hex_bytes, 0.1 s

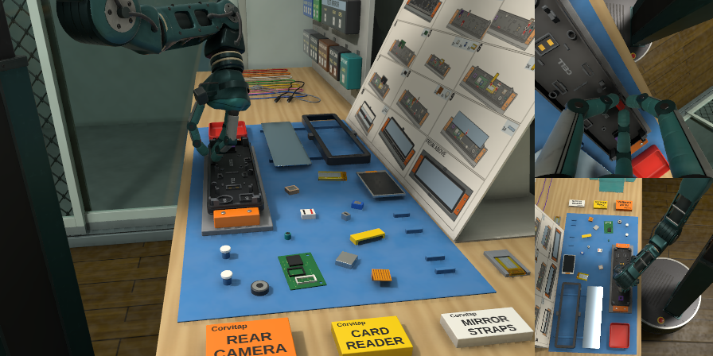R -115 318 843, -28 96 -3, -57 -14 81, 15, tips 0 -17 152, 11 6 151, -15 9 152. Base. Camera 370, -1 41 91, 100 2 0

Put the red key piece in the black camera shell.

80380080986475B800FF0800800800800800800800800800800800800
